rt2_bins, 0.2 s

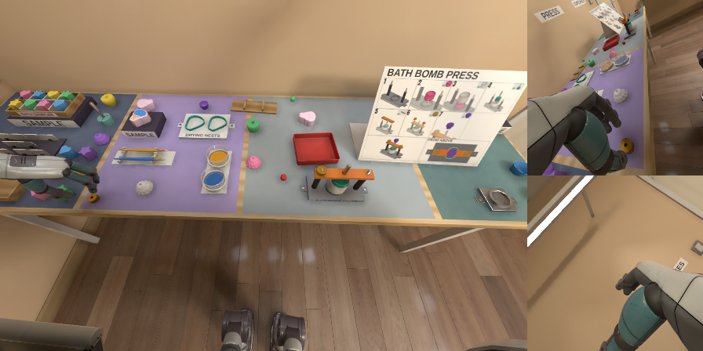R 528 -435 654, 63 78 5, 76 -62 20, 119, tips 21 -14 152, 30 130 154, 6 130 155. L 417 578 63, 0 -1 -100, -53 85 -1, 44, tips 21 -26 153, 34 -90 154, 9 -90 154. Base. Head 4 59. Camera 191 5 590, 52 4 -85, 8 -100 0

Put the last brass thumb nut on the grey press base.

0 128 128 128 128 128 128 0 128 128 128 128 128 128 128 128 128 128 128 127 128 128 130 162 128 128 128 128 128 128 128 128 128 128 128 128 128 128
